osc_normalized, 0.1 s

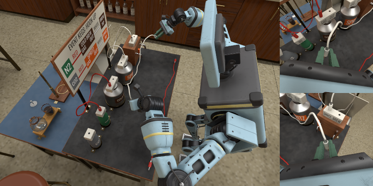R 538 -396 224, 64 26 -72, 61 -75 27, 15. L 539 181 224, 60 -35 -72, -69 -68 -24, 15. Base. Camera 365 616 988, 16 -54 -83, -96 -28 0

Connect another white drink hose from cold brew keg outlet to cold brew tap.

[0.074, 0.005, 0.033, 0.076, -0.064, -0.060, 0.99, 0.074, -0.089, 0.035, -0.075, -0.058, 0.048, 0.99, 0.000, 0.000, 0.000]
